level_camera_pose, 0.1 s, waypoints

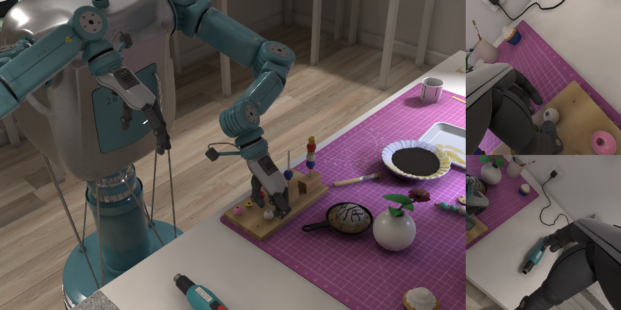R -194 549 867, 0 100 0, 75 0 -67, 96, tips 15 -12 123, 21 106 124, 4 106 125. L 50 793 908, -1 100 0, -69 -1 72, 17, tips 17 -24 106, 17 -69 107, 6 -43 74. Camera 828, -2 57 82, 100 4 0
R451637467500600500575500433096t500500500i500500500m500500500 L513698477499600500431499572017t500500500i500500500m500500500

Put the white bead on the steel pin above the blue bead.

L513702477499600500430499572010t501497500i501508500
